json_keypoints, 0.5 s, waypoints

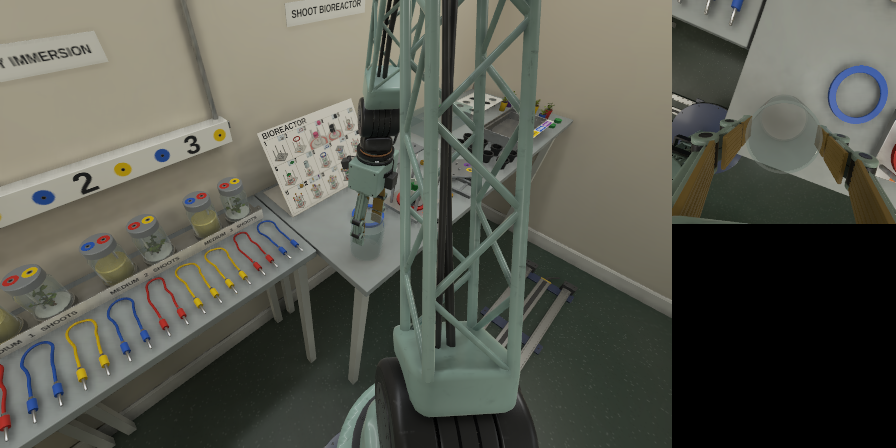R 461 -350 100, 0 0 -100, 26 -97 0, 99. Base. Camera 41 155 738, 54 -48 -69, -67 -74 0
{"arm": {"points": [461.3, -349.7, 220.2, 445.5, -292.4, 100.1, 476.7, -407.3, 100.2]}, "base": [0.0, 0.0, 0.000]}

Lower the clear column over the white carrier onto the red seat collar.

{"arm": {"points": [465.0, -374.5, 306.1, 449.8, -319.3, 186.0, 479.9, -430.3, 186.2]}, "base": [0.0, 0.1, 0.000]}
